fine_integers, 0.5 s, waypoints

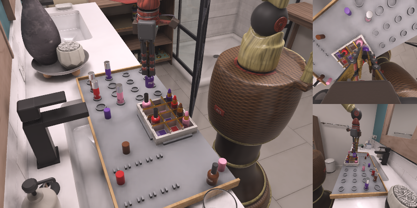R 505 -75 199, 0 -1 -100, -61 -79 1, 14. Base. Camera 874 585 648, -40 -67 -63, -86 52 0
50537,-7550,19860,29614,-10164,11,1356,0,0,0

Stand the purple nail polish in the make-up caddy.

54200,5051,21924,31150,-3720,71,885,-3,13,1
